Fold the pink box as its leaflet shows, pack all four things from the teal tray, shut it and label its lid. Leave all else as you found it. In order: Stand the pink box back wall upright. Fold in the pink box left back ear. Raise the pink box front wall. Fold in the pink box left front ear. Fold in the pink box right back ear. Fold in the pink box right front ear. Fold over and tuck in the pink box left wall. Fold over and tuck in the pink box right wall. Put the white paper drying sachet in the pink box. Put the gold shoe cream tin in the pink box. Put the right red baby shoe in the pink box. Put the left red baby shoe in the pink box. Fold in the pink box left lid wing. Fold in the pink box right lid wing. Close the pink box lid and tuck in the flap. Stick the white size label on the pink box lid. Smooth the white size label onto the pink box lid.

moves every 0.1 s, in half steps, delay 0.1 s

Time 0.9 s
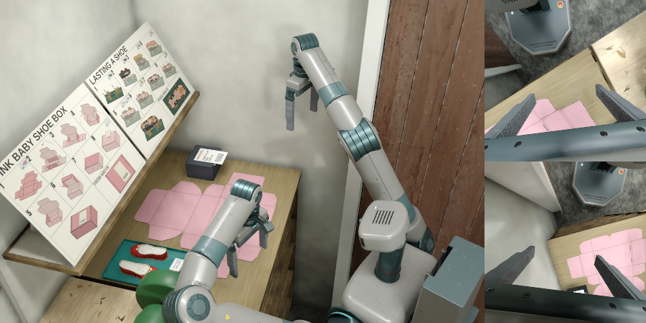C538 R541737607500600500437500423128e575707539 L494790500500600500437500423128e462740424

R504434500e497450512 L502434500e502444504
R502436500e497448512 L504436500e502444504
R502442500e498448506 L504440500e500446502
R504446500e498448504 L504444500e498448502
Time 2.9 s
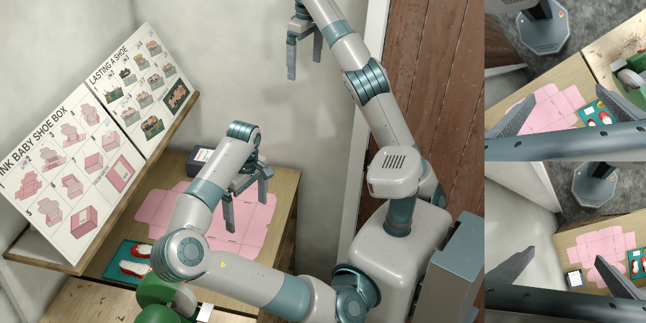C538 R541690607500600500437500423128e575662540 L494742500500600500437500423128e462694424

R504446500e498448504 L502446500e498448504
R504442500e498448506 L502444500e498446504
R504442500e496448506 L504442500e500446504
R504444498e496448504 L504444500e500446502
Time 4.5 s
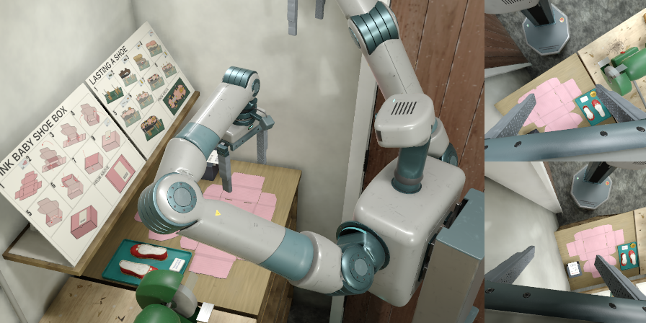C538 R541653607500600500437500423128e575625539 L494706500500600500437500423128e462657424

R504458500e494448498 L502458500e496452502
R504466500e496458500 L502466500e496462502
R502474498e496470502 L502474498e496474504
L504482498
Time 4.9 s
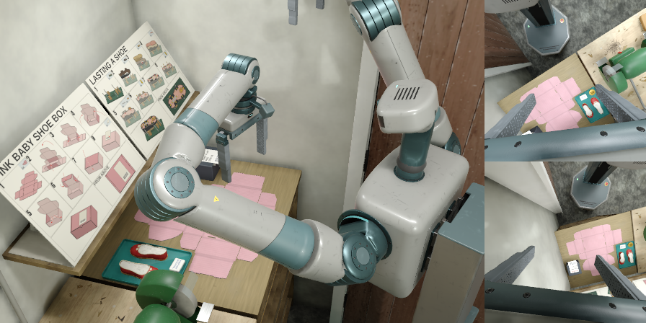C538 R541646607500600500437500423128e575616538 L494699500500600500437500423128e462648424

R504490500
hold
hold
hold
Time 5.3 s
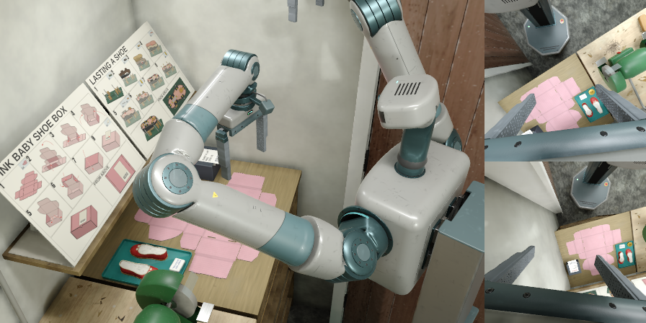C538 R541644607500600500437500423128e575615538 L494697500500600500437500423128e462647424

hold
hold
R504492500e496494506 L502492500e498494504
R504480500e496482506 L502478500e498480504
R504462500e498464506 L504460500e498464504
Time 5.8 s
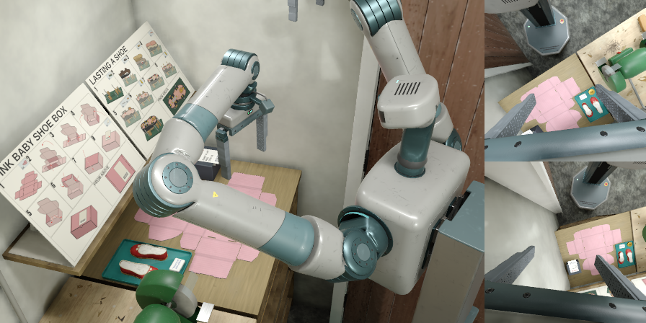C538 R541643607500600500437500423128e575614538 L494696500500600500437500423128e462647424

R504444498e497454510 L504444500e500450504
R504432498e499448514 L506432500e502444504
R504434498e497448514 L504434500e502444504
R504438500e497450512 L504438500e500446504
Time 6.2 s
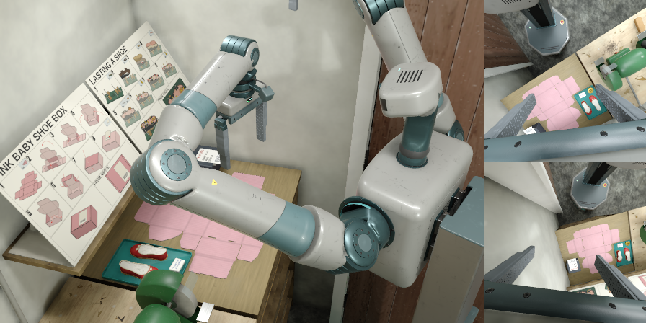C538 R541634607500600500437500423128e575607539 L494687500500600500437500423128e462639424

R504444500e496450508 L502442500e500448504
R504448500e496450506 L502446500e498448502
R504448500e496450504 L504448500e498448502
R504452498e496448502 L504452498e496450502
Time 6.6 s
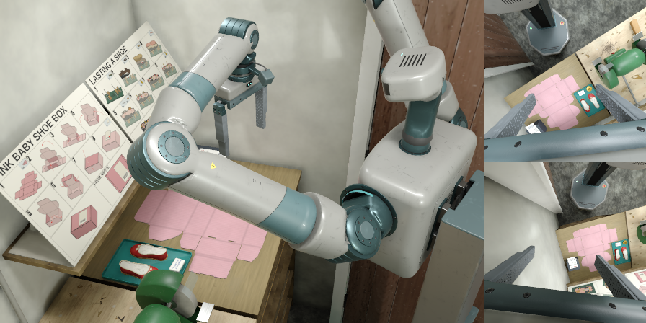C538 R541625607500600500437500423128e575598540 L494678500500600500437500423128e462630424

R504462498e496452498 L504462498e496458502
hold
hold
hold
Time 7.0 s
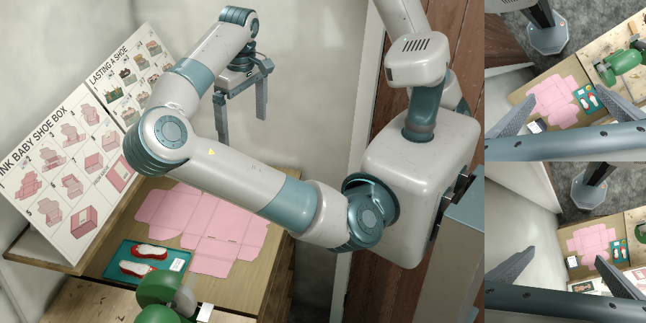C538 R541619607500600500437500423128e575590538 L494672500500600500437500423128e462622423

R504498502
hold
hold
hold
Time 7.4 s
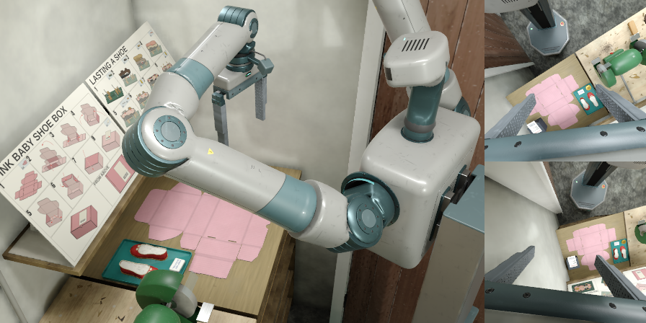C538 R541620607500600500437500423128e575590538 L494672500500600500437500423128e462622423

B496504503
B488514509
B478527517
B470537523
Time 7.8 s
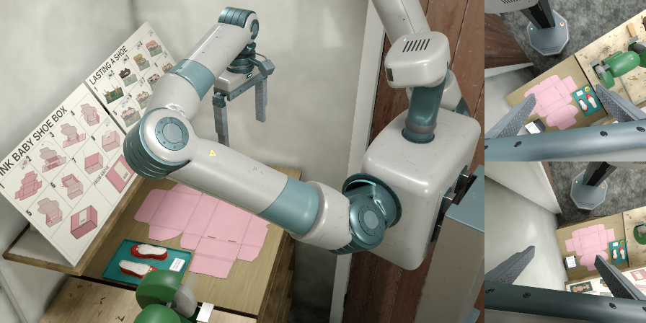C538 R539621604500600499438499422128e574590535 L494672496500600499438499421128e463622419

B465543528
B464544528
B467539526
B474530520
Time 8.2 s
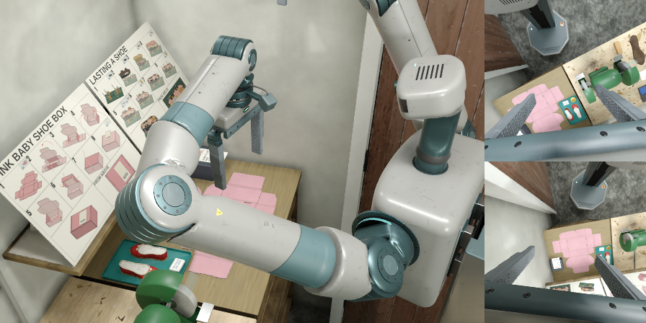C538 R529618570500600501444501417128e570589510 L493672460500600501444501417128e467622386

B485518512
hold
hold
hold
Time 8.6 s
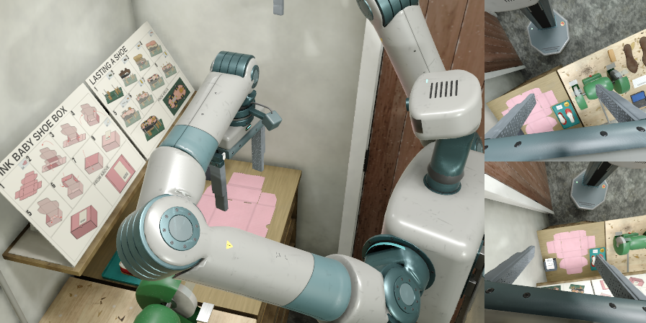C538 R527619562500600500447500415128e568590500 L493672450500600500447500415128e470621372

hold
hold
hold
hold
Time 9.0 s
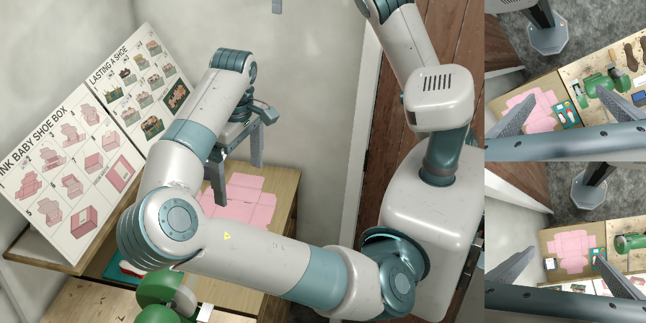C538 R526620564500600500447500415128e568590499 L493672451500600500447500415128e470622371

hold
hold
hold
hold
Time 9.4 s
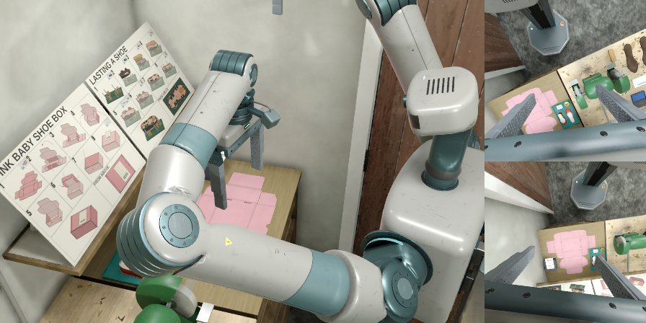C538 R526620563500600500447500415128e568590499 L493672451500600500447500415128e470622371

hold
R515504525508508494482e473516516 L510512497500516498460
R520512561515514489500e448532529 L516526503498532494460
R524522598519522481500e433546546 L517542511499546490460
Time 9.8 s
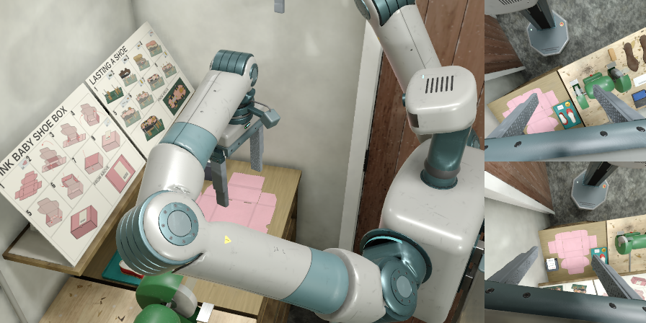C538 R527620565502600502445503417110e568590499 L494673451501600500443501418102e470622371

R525526614521524477500e437548556 L517548517497552488460
R531528620524528473500e436554560 L519552519497556488460
R539526617528530472500e440556561 L525552516497560488460
R546524611532534468500e440560563 L529554512501562486463
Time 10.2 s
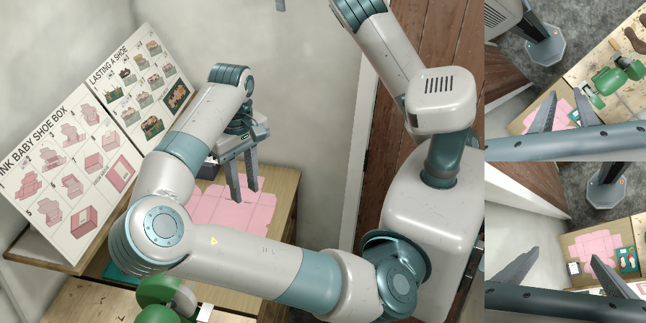C538 R531624584516598513435520427110e558597507 L496682453507600497421504438022e465628376

R548524607534536464500e438572564 L531556510503564484500
R540524601538538460500e424590566 L529560512505566484500
R532528594541540456500e414610565 L527564516507570484500
R521534585547542455500e406630561 L527568520509570483500
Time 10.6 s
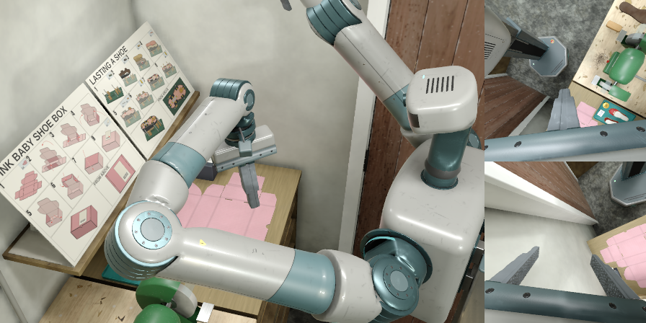C538 R538628601539588525428547448110e547608517 L501691455514599494405512472000e460637381

R511540577553544453500e408646557 L529570522513572483500
R496550560561546456500e411664549 L531572524515572481500
R483560545564544460500e421674541 L535574524519574481500
R472568528566538468500e432670532 L536576528523572481500
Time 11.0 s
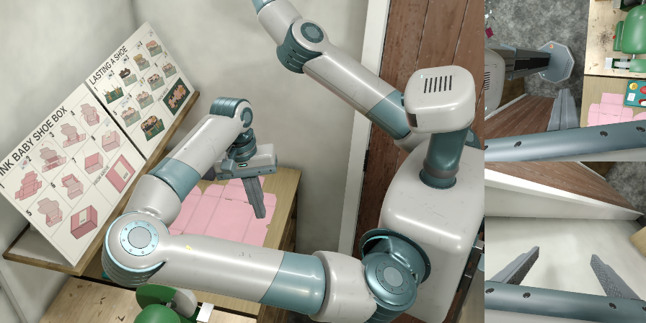C538 R539636614568565534436575486110e532631526 L505703459522597494404523514000e454649387

R465572516559530477500e451654523 L536580534529572484500
R465566508551520487500e465622512 L536582542535570486500
R470562502542514495500 L533586548539568486500
R470564500538508502500 L532586560545566489500
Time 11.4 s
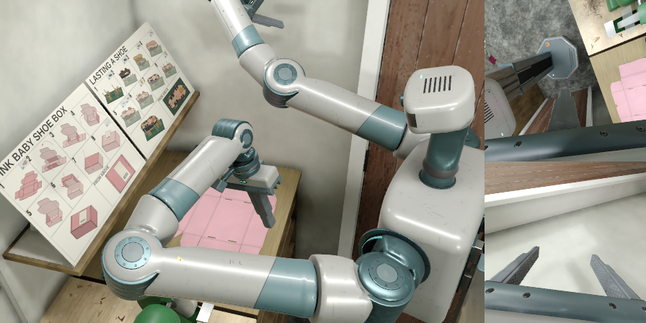C538 R532648618581542540447581523110e522657529 L510717465530595499421525556000e450664393

R466574498538506506500e483588491 L532590570551564493500
R454594499543504515500 L527592592560560498500
R446614499545502521500 L518594609568554504500
R436636498544496531500 L502588628572540510500e506620500
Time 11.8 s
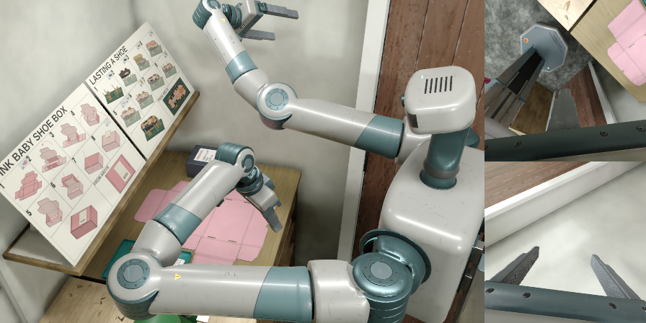C538 R525661618581536546444571543110e518672526 L515733478536592515449507585000e448683396

R430648498542490537500e485610453 L486576639573526514500e512610499
R426654496533486544500e493614457 L467560644569508518500
R424658495525482548500e504626468 L449548643563494520500
R418658495513476549500e511624479 L430536640557480519500
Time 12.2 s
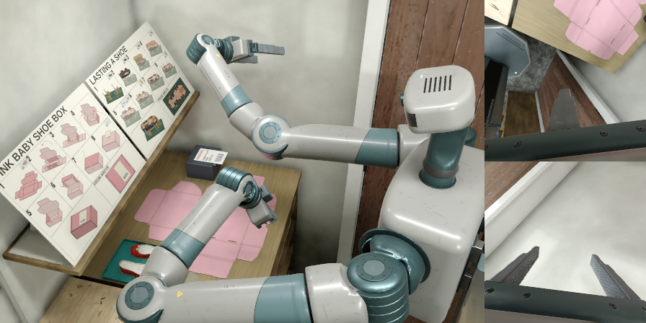C538 R513686617571540559429546554110e515690518 L512746501534583545463468587000e450702397

R414658495503472548500e521622487 L412526637551470517500
R408654491495468548500e526616496 L392518630543458515500
R407652486489464545500e532612504 L378514623537450510500
R403650480481460543500e539606510 L363512612532442504500
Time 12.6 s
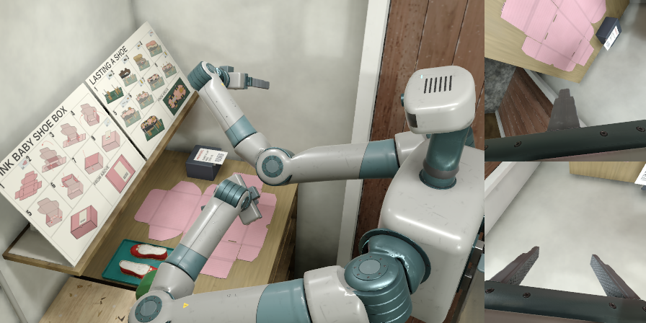C538 R498712616547554569412522542110e517711514 L497751523517569570454442568000e453715398

R401648476476456539500e545600519 L354514604526434496500
R402644470472452534500e550596529 L344518589521428487500
R404640466470446528500e554592533 L343524575517422481500
R408636462469442524500e556584533 L344534559512418473500
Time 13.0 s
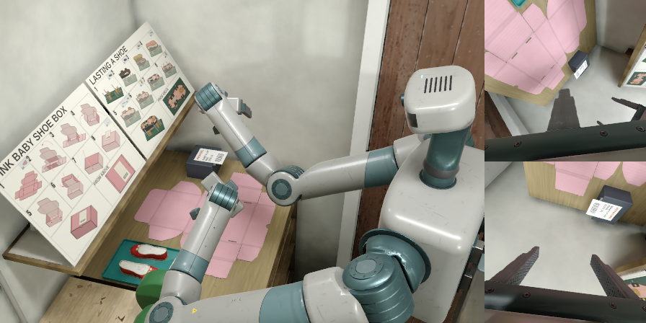C538 R481737612516570569402506517110e524730515 L473754540491558581433437539000e458727404

R412630459471436520500e553574525 L353544543510414467500
R422622457473434516500e545564513 L368554528506414460500
R430614458477432515500 L387562513503416456500
R442602463481434513500 L410570503501420454500
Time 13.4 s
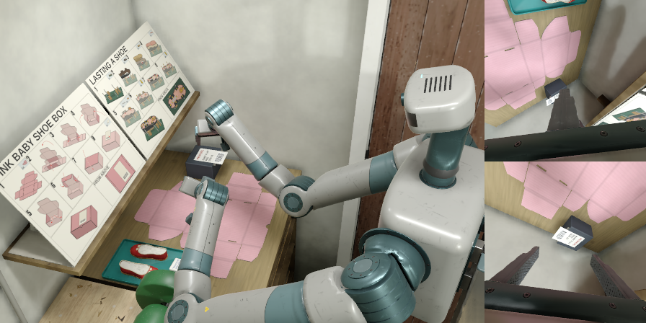C538 R466759606485581557402495481110e534744519 L449762548466559573413451499000e466738414

R452594467487436511500 L432576494499424452500
R462586472491438510500 L455580487497428452500
R469578476496442508500 L473580482493432451500
R477570483500446508500 L497580480491438453500
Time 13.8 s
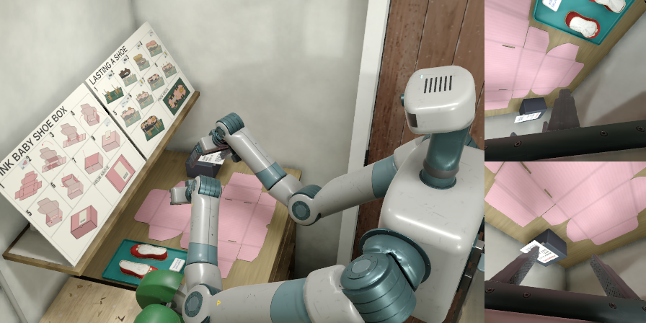C538 R457776600462583541416487447110e540752519 L438775547457571556411476461000e474745426

R485564487504452508500 L519580477489444453500
R491558489506456508500 L533576478489450455500
R493550490506462506500 L535566478488456459500
R496532492504474504500 L525544483492470473500
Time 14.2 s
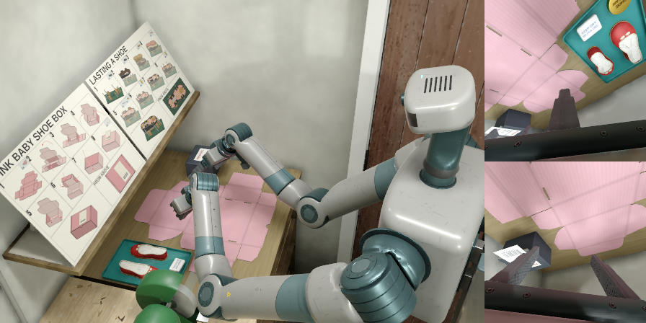C538 R454787598448580530435485426110e547759521 L440788544463585538424496435000e481747436

R498516496 L515524491495484486500
L504506494498494496500
hold
hold
